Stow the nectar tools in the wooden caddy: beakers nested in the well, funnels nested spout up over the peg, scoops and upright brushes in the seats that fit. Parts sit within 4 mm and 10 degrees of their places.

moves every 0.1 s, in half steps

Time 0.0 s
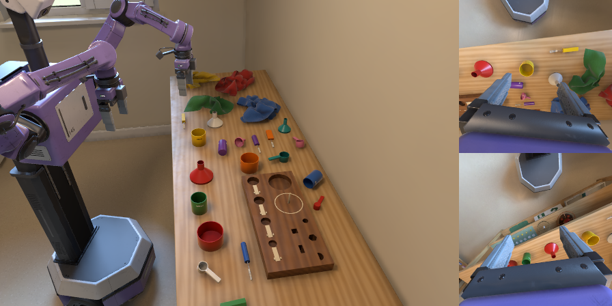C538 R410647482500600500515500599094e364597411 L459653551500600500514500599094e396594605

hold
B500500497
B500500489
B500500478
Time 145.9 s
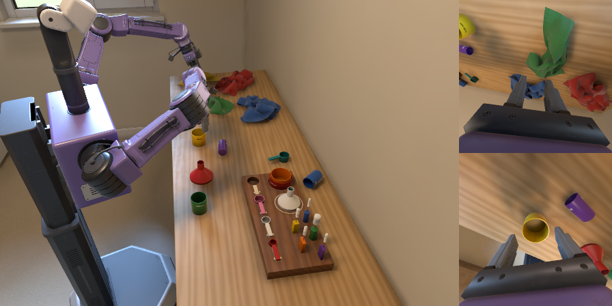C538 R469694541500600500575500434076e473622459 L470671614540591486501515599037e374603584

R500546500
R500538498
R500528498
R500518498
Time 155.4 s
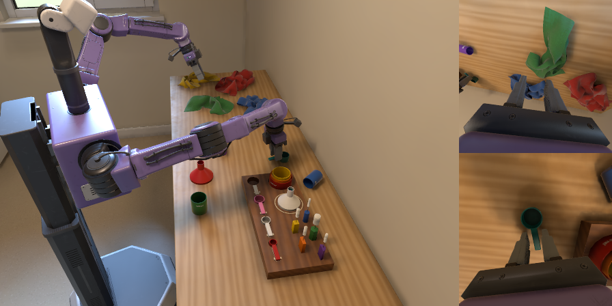C538 R548706507512599504536500407027e487638442 L470671614540591486501515599037e374603584

R500504500
hold
R500500500500500500473
hold
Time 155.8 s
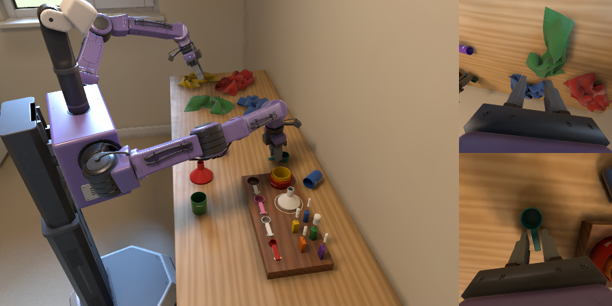C538 R548707507512599504536500407022e487638442 L470671614540591486501515599037e374603584

hold
hold
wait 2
R493472491500492500500
R487444478500480500500
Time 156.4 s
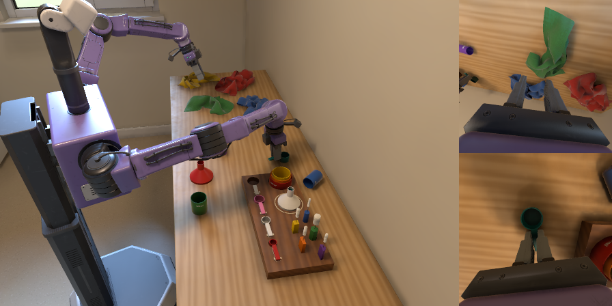C538 R548706507512599504537500407012e487638442 L470671614540591486501515599037e374603584

R476422449500458500500
R463420425500438502500
R454424408500424502500
R449432403500418502500
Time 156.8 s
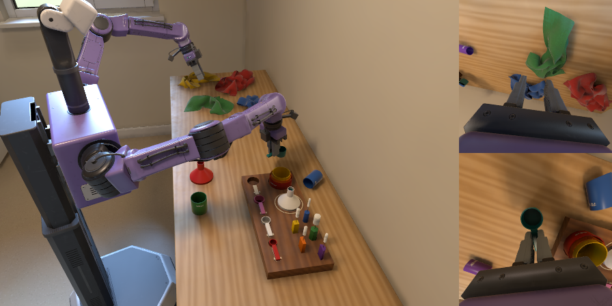C538 R543693497511599508563499422012e488627425 L470671614540591486501515599037e374604584

R447444400500416502500
R447458400498416502500
R447482400498416502500
R447504400498416502500
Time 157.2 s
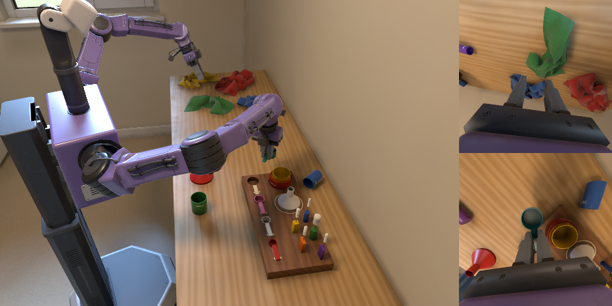C538 R534685481506599512592499460012e485621404 L470671614540591486501515599037e374604584

R449528403498418502500
R452540407500424502500
R461550425500438502500
R472552447500454502500
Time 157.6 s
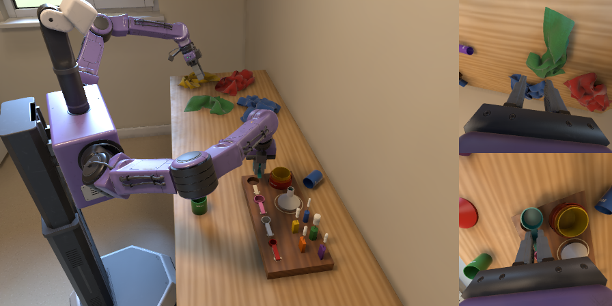C538 R526691465501599514600499503012e481625388 L470671614540591486501515599037e374604584

R484540471498474502500
R492522487
hold
hold
